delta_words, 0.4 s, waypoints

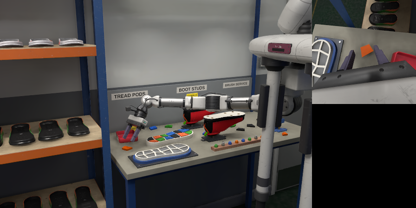R -153 535 1451, -44 79 -43, -70 -1 71, 56. Base. Camera 597, 0 23 97, 100 2 0

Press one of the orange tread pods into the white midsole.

R left 3 down 5 ccw 3 B500500500
